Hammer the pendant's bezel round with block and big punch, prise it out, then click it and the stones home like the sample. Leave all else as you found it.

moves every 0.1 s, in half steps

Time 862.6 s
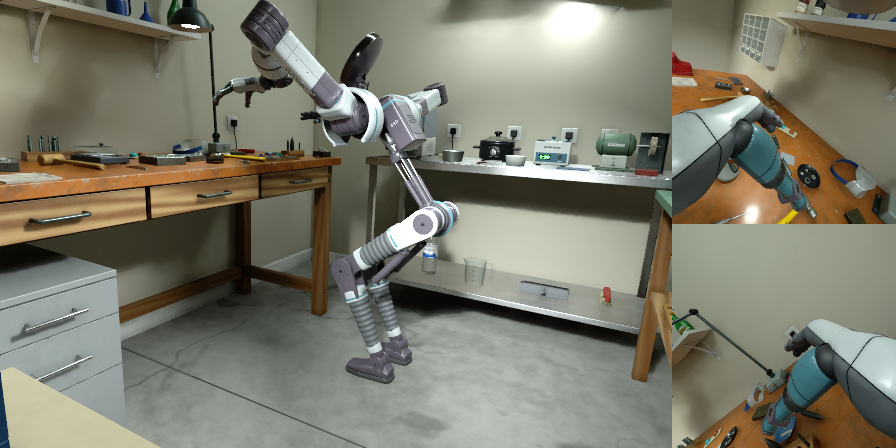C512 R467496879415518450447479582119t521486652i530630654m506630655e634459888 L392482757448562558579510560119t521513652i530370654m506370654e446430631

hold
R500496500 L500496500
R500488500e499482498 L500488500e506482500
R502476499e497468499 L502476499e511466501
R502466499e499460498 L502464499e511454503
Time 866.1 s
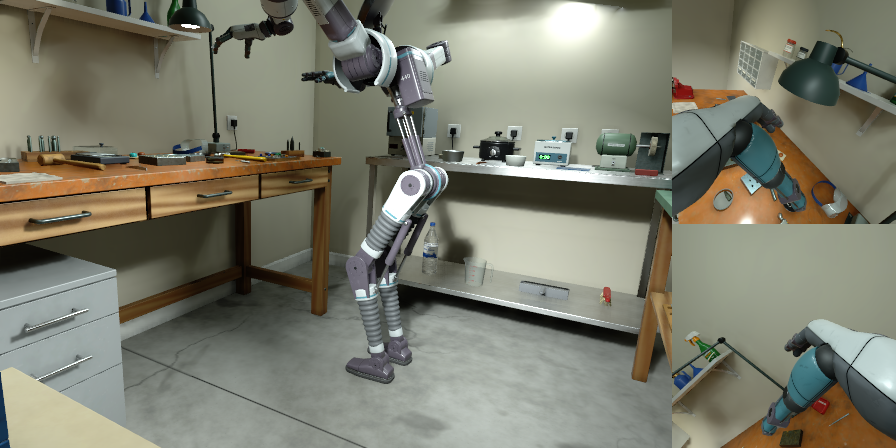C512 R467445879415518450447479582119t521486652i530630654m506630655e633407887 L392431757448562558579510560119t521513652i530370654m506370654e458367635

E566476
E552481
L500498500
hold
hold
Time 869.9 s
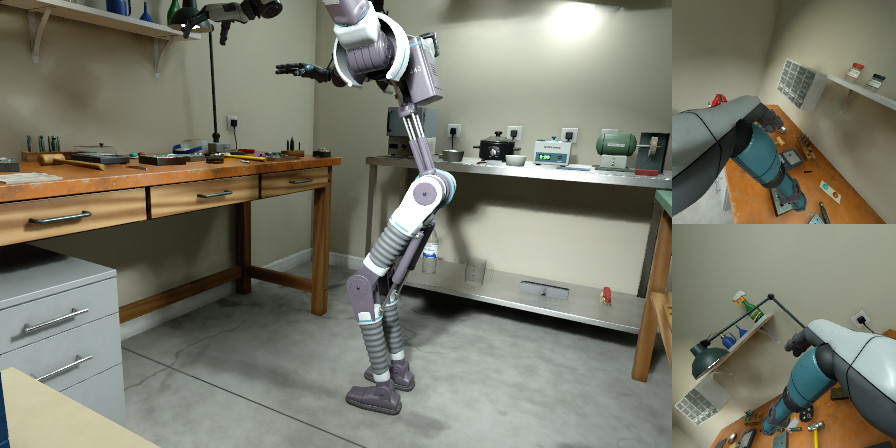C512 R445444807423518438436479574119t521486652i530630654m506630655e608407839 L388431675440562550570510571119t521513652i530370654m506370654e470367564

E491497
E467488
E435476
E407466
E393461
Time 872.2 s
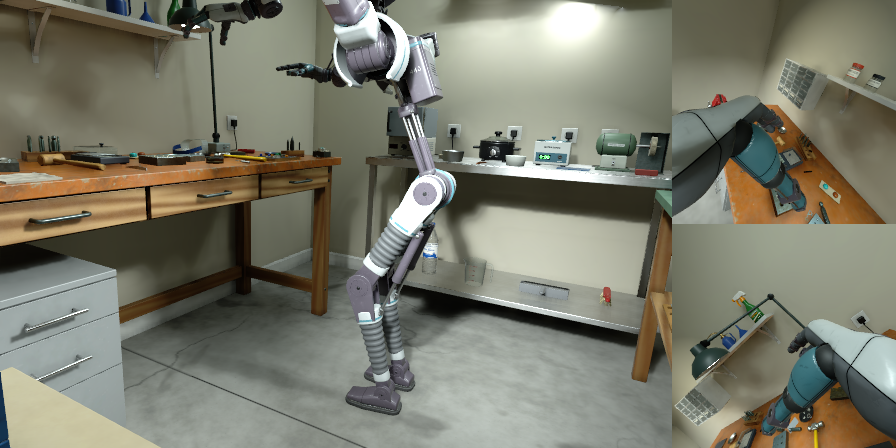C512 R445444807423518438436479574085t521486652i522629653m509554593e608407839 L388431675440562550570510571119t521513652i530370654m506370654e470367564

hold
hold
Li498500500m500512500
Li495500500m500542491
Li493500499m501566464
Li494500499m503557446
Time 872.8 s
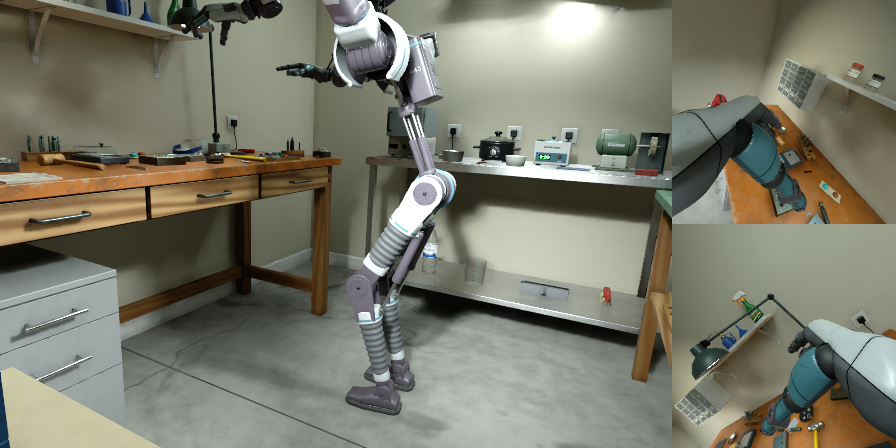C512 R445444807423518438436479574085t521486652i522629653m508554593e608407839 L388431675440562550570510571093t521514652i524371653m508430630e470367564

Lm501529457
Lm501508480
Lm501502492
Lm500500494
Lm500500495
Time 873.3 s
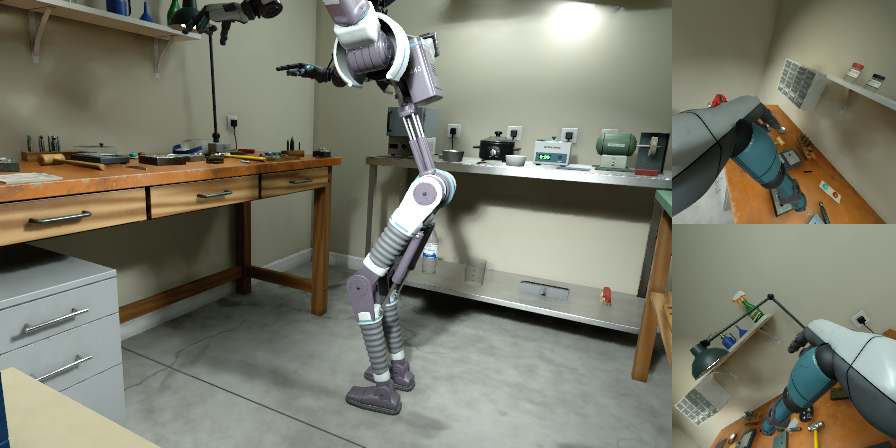C512 R445444807423518438436479574085t521486652i522629653m508554593e608407839 L388431675440562550570510571085t521514652i522371653m508446595e470367564

hold
R501500502498500501500
R499496507494502501500
R498494514487504500500
R497490520480506501500
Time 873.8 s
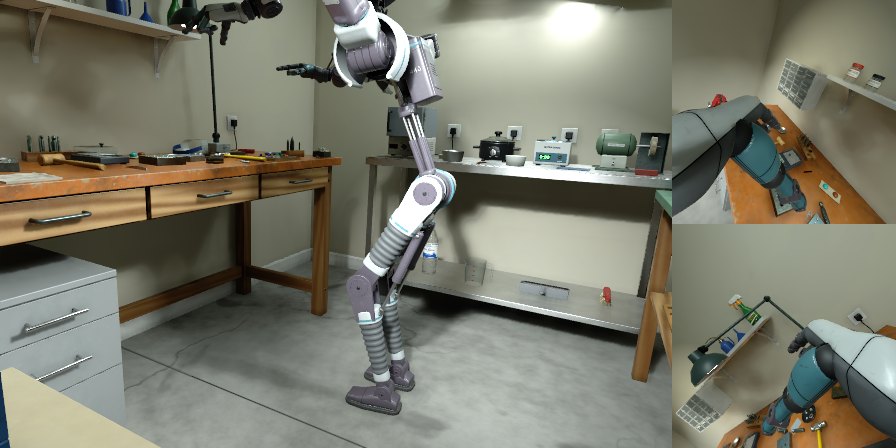C512 R444443809422513439437484576085t521486652i522629653m508554593e608408839 L388431675440562550570510571085t521514652i522371653m508446593e470367564

R497488529471508501500
R497484538463510503500e504512503
R497484547457512504500e504516503
R497484555451514505500e505522504
R498484562443514507500e507526505
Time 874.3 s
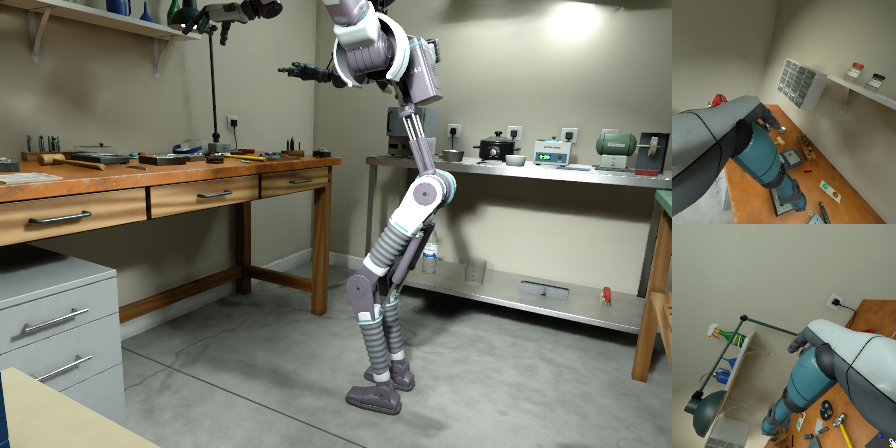C512 R443438821416487447446515583085t521486652i522629653m508554593e610413840 L388431675440562550570510571085t521514652i522371653m508446593e470368564

R500484570438516510500e507526505
R503492580429518512500e505530506
R506494585423520513500
R508502590420520514500
R512512593416520516500e505542506
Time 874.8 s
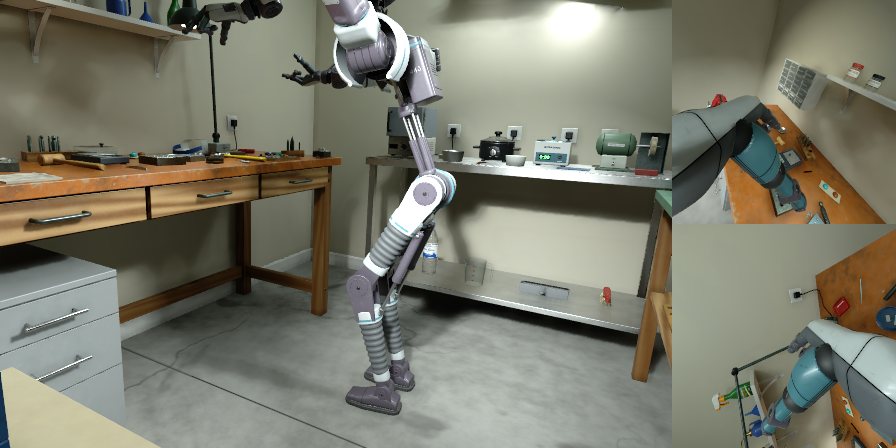C512 R444435846414451485453563563085t521486652i522629653m508554593e612423842 L388431675440562550570510571085t521514652i522371653m508446593e470367564

R515524594412520521500e505540506
R517534595406522524500e501542506
R518544592403524525500e501546506
R521554584401524526500
R520568573399524527500
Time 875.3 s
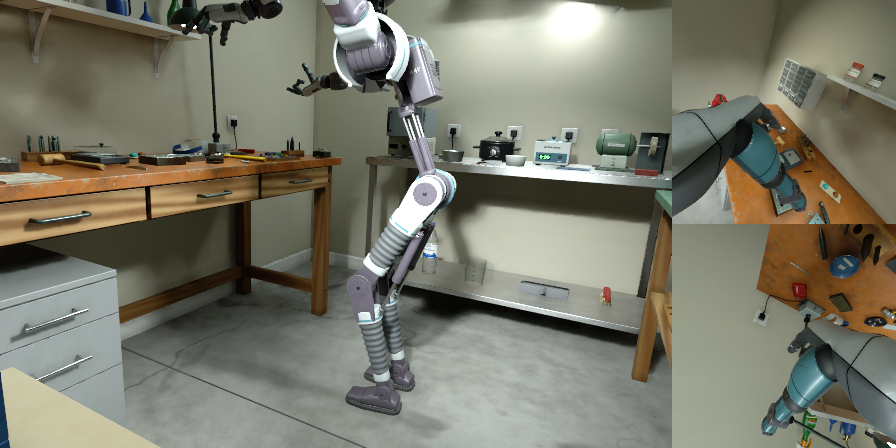C512 R450447873430449551442582503085t521486652i522629653m508554593e613436843 L388431675440562550570510571085t521514652i522371653m508446593e470368564

R519572562398526530500
R518586552398528530500
R514590536398528530500
R509592522398528533500
R505588511398530533500
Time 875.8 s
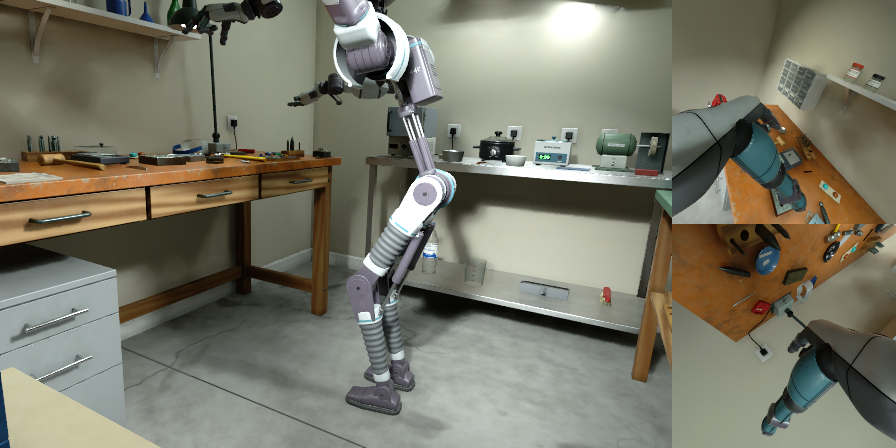C512 R454473886458506590417538459085t521486652i522629653m508554593e611449844 L388431675440562550570510571085t521514652i522371653m508446593e470368564

R505584506400536529500e483554502
R508574507403540525500
R506564504404540523500
R504558494407540521500e480540501
R499546485413540520500e480532501
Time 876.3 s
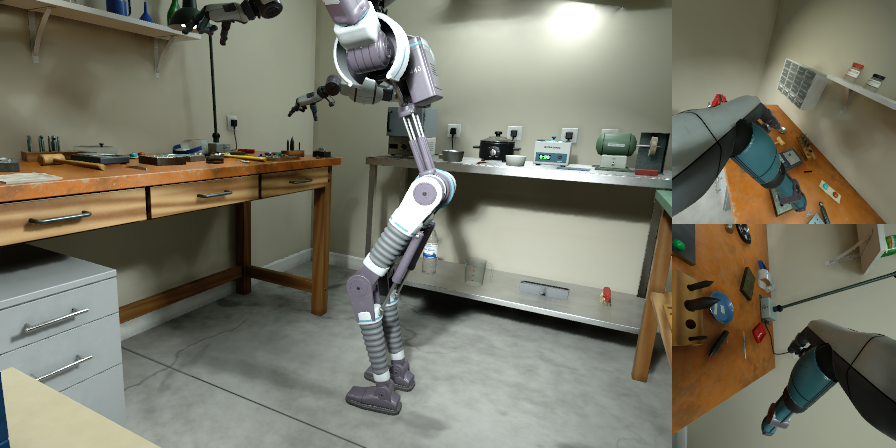C512 R457494885479574563402486484085t521486652i522629653m508554593e606463845 L388431675440562550570510571085t521514652i522371653m508446593e470367564

R495538478416538516500e480530501
R490530472420534514500e482530500
R485522467426532513500e478530500
R484514465431528511500e479528499
R485506467435526509500e482524500
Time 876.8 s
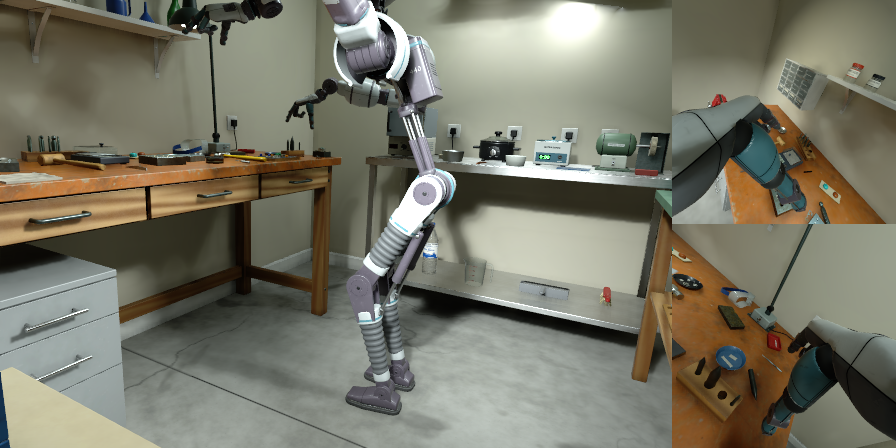C512 R453501874479598505407479529085t521486652i522629653m508554593e601471845 L388431675440562550570510571085t521514652i522371653m508446593e470367564

R486500469440522506500e482522500
R487496471448518504500e482520500
R487492475454516503500e484516499
R488494477461514502500e484516499
R488492481467512501500e488512499
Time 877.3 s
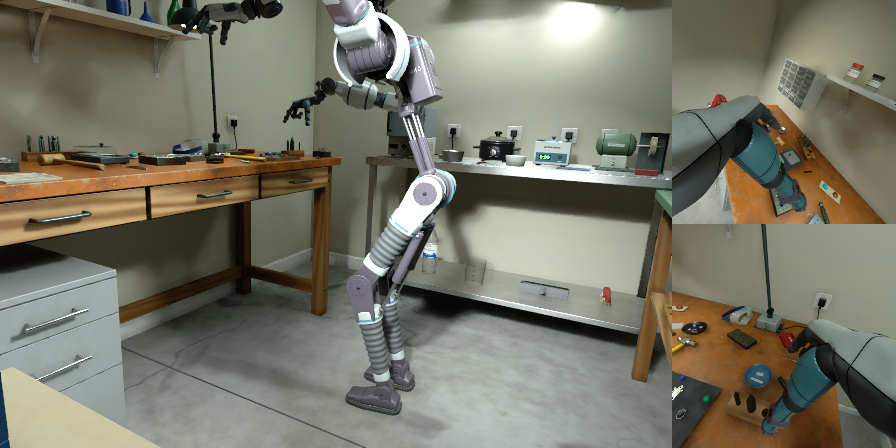C512 R450500865474590466414494550085t521486652i522629653m508554593e596476845 L388431675440562550570510571085t521514652i522371653m508446593e470367564

R491494487474508502500e491508500
R495494489482506500500
R497496495489504501500
R499498498
hold
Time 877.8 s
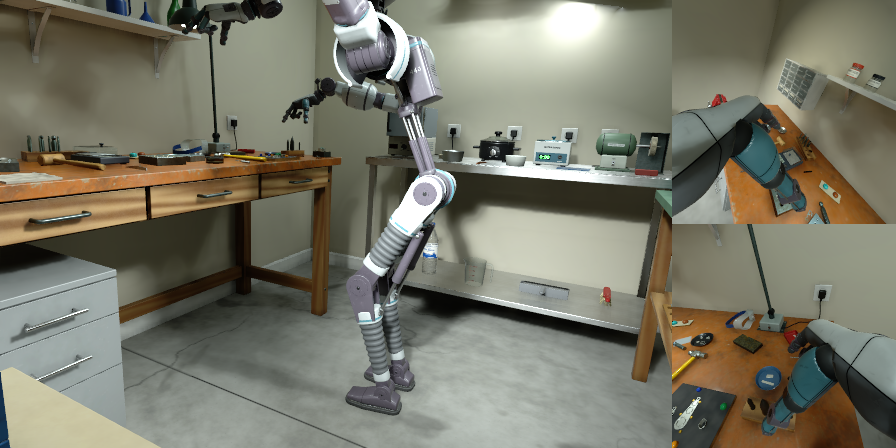C512 R449499862471585456416500554085t521486652i522629653m508554593e595477845 L388431675440562550570510571085t521514652i522371653m508446593e470368564

hold
R500500500
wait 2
L500502496502500499500
R500500500499500498500 L498506492504498495500
L497510490505496493500
L497512486509496491500e505508488
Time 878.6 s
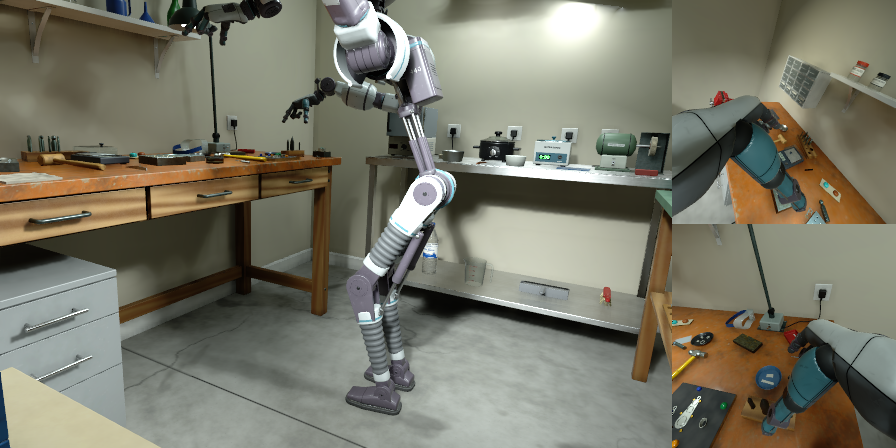C512 R449498862472585456416500554085t521486652i522629653m508554593e595477845 L388432674441562551569506572085t521514652i522371653m508446593e470369562

L496514484511496490500e507512483
L497516481513494486500e507516478
L498520479515494486500e506520477
L499524476517492485500e506524472
L500528478519492481500e507528470
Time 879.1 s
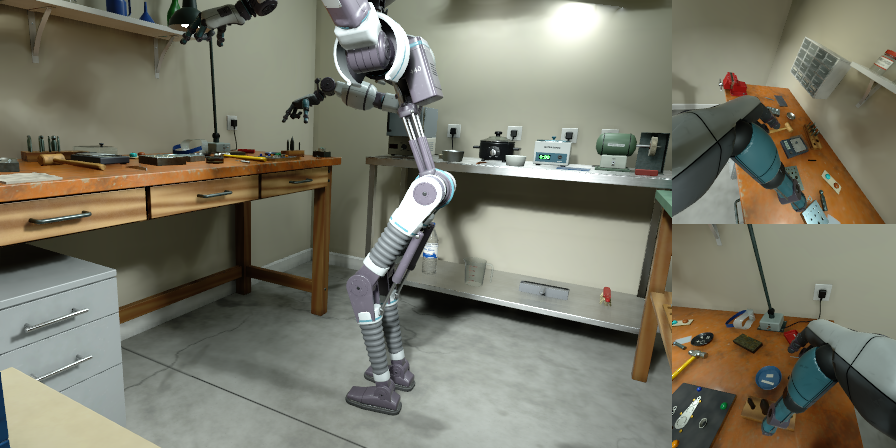C512 R449498863472585456416500554085t521486652i522629653m508554593e595477845 L387437669446562556565488575085t521514652i522371653m508446593e472374556

L500528478522492477500e509532469
L501528479527492477500e510534468
L503532480528490476500e507540465
L504532482529490474500e506544463
L504532487533490472500e506548463
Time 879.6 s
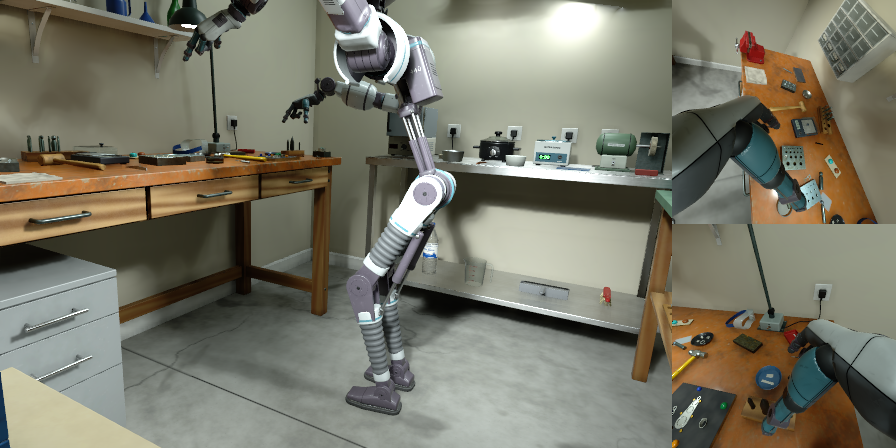C512 R449499862472585456416500554085t521486652i522629653m508554593e595477845 L388446664454558567552456573085t521514652i522371653m508446593e474385546

L506532490536490470500e507552465
L509534495538488469500e504558464
L509530500543488469500e506562463
L508526507544490468500e502566465
L508522512545490465500e500570469
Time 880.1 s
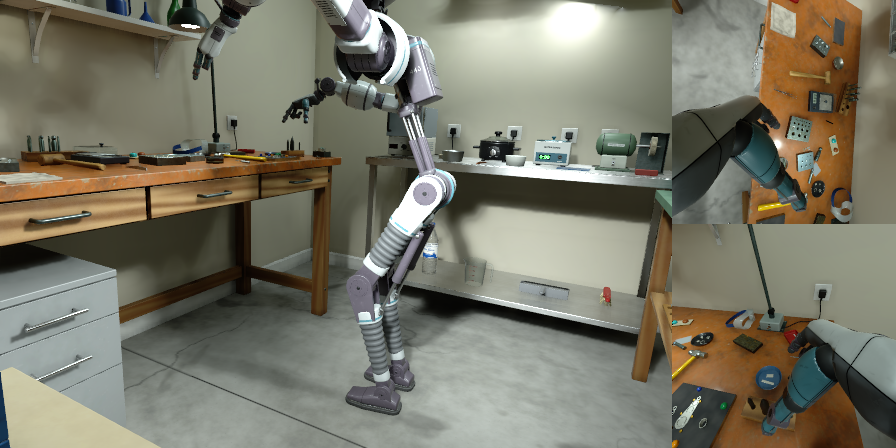C512 R449498862472585456416500554085t521486652i522629653m508554593e595477845 L390453664460541582527419553085t521514652i522371653m508446593e475401536

L507520514549488464500e499576471
L506516520551488463500e497582472
L504510525553488464500e494584476
L502508526554488461500e493588481
L499502530556490460500e489590488
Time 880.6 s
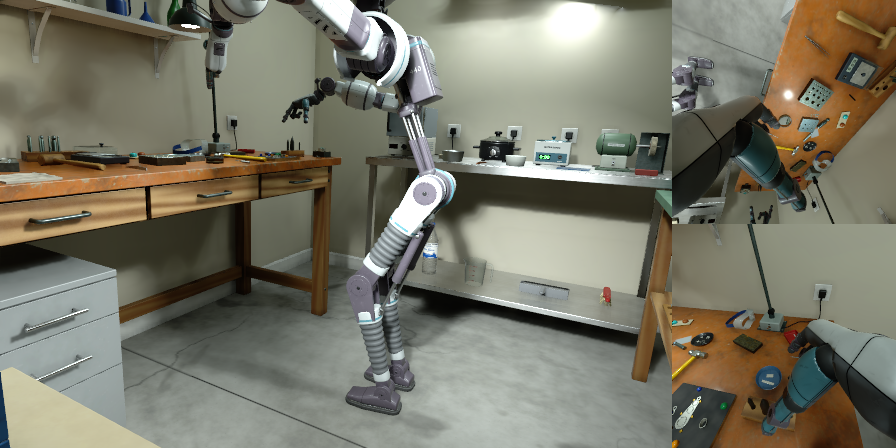C512 R449498863472585456416500554085t521486652i522629653m508554593e595477845 L392455670459512590490401508085t521514652i522371653m508446593e474422530

L495498534555490458500e483594493
L489492535557488457500e480596501
L484494535556488455500
L481490537555490454500e476596510
L477492539554490452500e472592519
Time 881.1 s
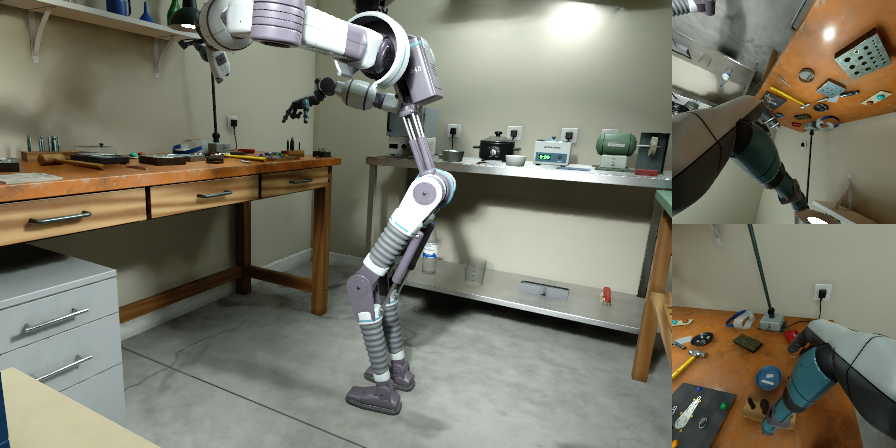C512 R449499862472585456416500554085t521486652i522629653m508554593e595477845 L388453679447485584453423456085t521514652i522371653m508446593e469448530

L472492541554490452500e470594525
L468498543552490448500e466590534
L466500547549492448500e462586540
L463502551547492447500e459584548
L464512557543494444500e458582553
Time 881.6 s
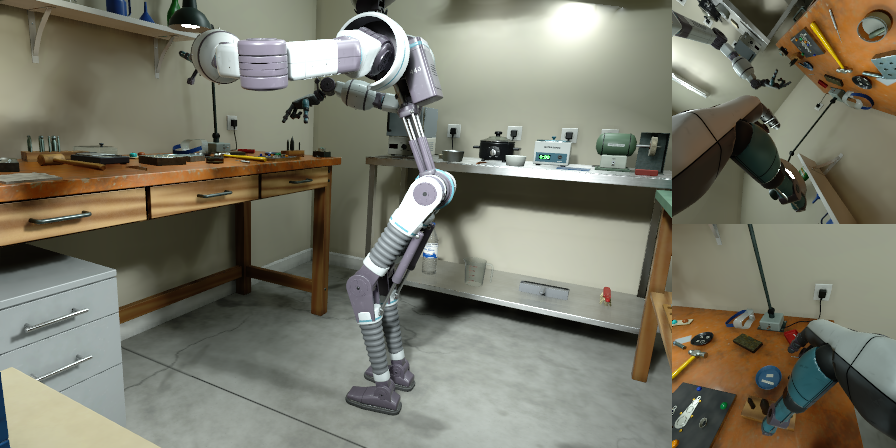C512 R449499862472585456416500554085t521486652i522629653m508554593e595477845 L378451690430479568434482427085t521514652i522371653m508446593e459472540

L465516563540496443500e458576558
L471524571538498442500e457574565
L476528580532500441500e455568570
L482536588528502441500e455562575
L489538596523504441500
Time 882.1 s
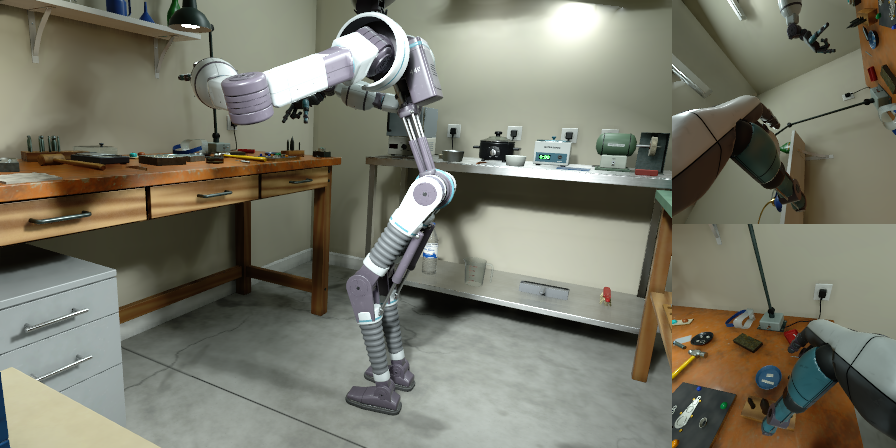C512 R449499862472585456416500554085t521486652i522629653m508554593e595477845 L370459710422499563443542430085t521514652i522371653m508446593e446490558

L499542604519506441500
L512544611515508443500
L524544616509510444500
L535544619505512444500e457520587
L544544619501514445500e462520592
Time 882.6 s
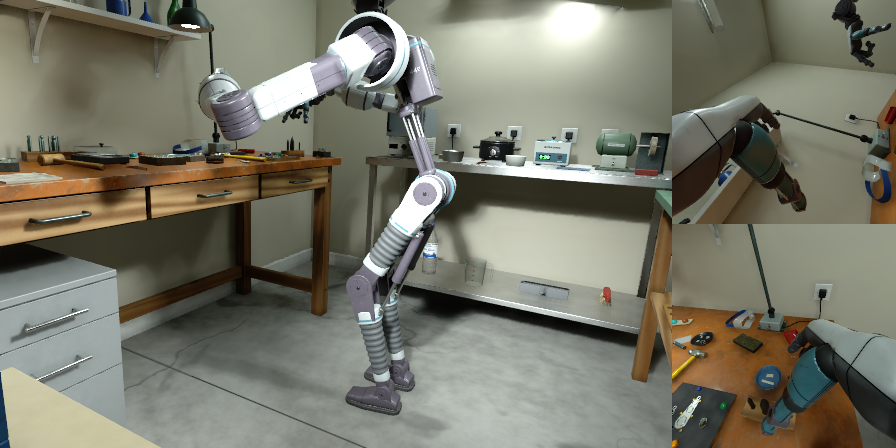C512 R448498862472585456416500554085t521486652i522629653m508554593e595477845 L374472741436531570471575441085t521514652i522371653m508446593e434499582

L558544621498516449500
L565542617495516451500
L569542613491516455500e466498587
L567542605486514460500e469492588
L563542596480512465500e471488587
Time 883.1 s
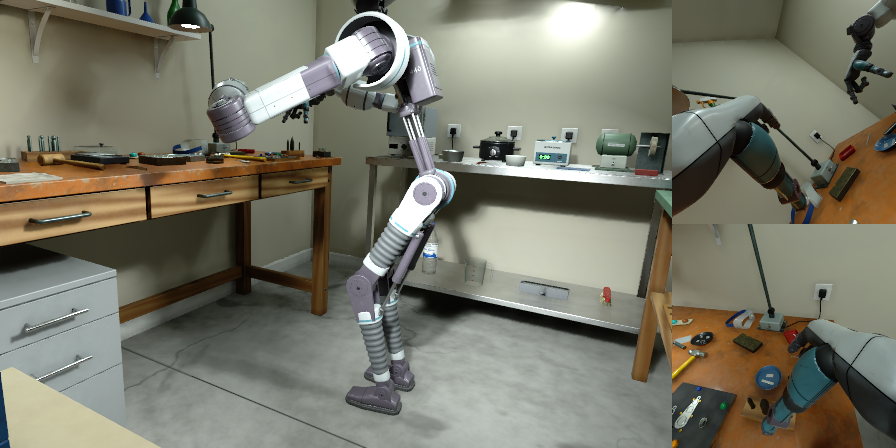C512 R449499862472585456416500554085t521486652i522629653m508554593e595477845 L392485773467558574498578438085t521514652i522371653m508446593e425501608

L555542584474510471500e472482584
L548544576470508477500e475478583
L544542567468506482500e476472580
L544538559468506485500e479470578
L544538550469506487500e484470574
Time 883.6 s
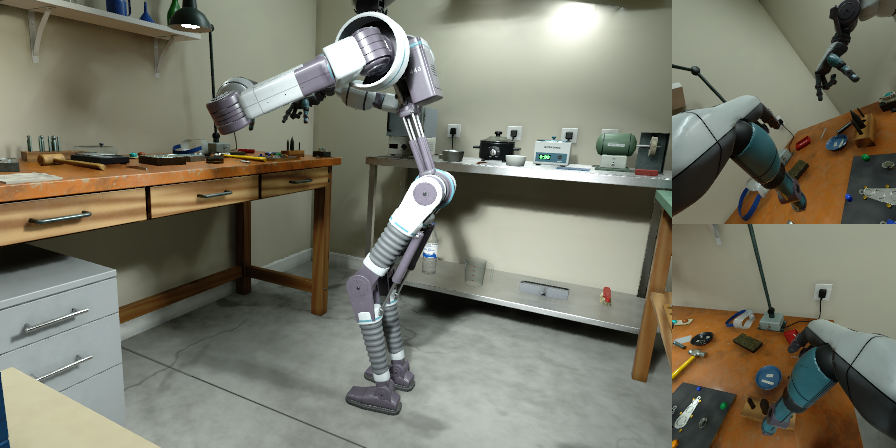C512 R449499862472585456416501554085t521486652i522629653m508554593e595477845 L406498793487581557508558419085t521514652i522371653m508446593e418496630

L543532543470508491500e487468570
L541530535470508493500e489470566
L542526530470506495500
L540520525473506496500
L539518518473506496500
